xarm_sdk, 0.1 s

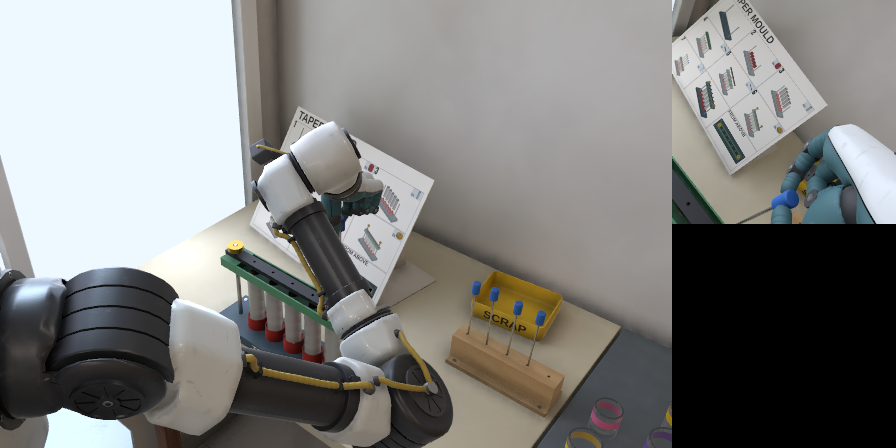R 457 -425 1113, 6 -1 -100, 90 -44 6, 3, tips 18 34 106, 18 58 108, 6 45 63, -10 43 56, -22 42 51. Base. Camera -426 -314 1729, 82 -10 -56, -11 -99 1
arm.set_servo_cartesian([456.6, -425.4, 1113.1, 176.6, -1.2, 63.9])
arm.set_gripper_position(27)
arm.move_thumb(17.7, 33.8, 105.9)
arm.move_index(18.5, 58.3, 107.5)
arm.move_middle(6.5, 45.3, 62.8)
arm.move_ring(-10.4, 43.4, 55.6)
arm.move_little(-22.1, 42.0, 50.7)
base.move(0.0, 0.0, 0.0)

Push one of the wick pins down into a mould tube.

arm.set_servo_cartesian([458.2, -420.7, 1111.6, 176.6, -1.2, 63.9])
arm.set_gripper_position(0)
arm.move_thumb(17.8, 38.2, 103.4)
arm.move_index(18.7, 53.5, 105.1)
arm.move_middle(6.5, 44.6, 62.7)
arm.move_ring(-10.6, 43.7, 55.3)
arm.move_little(-21.7, 41.9, 50.7)
